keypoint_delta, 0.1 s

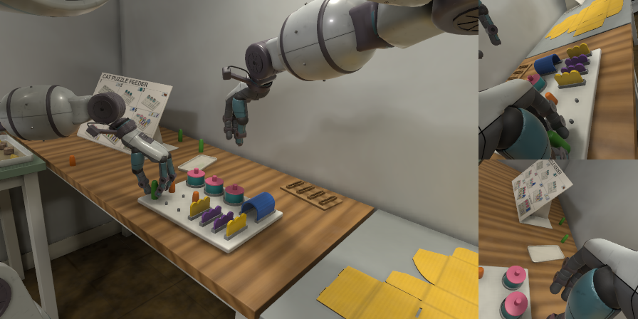R 13 267 894, 0 100 1, -33 -1 94, 30, tips 21 33 154, 33 83 155, 9 83 155. L -208 425 847, 6 100 -2, -100 6 4, 11, tips 21 -42 153, 35 -74 155, 8 -73 154. Base. Camera 473, 3 35 94, 100 -8 0

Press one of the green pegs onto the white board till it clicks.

R500501500i500500500m500500500 L500496500492500500508499500t500506500i500494500m500493500 B500500500
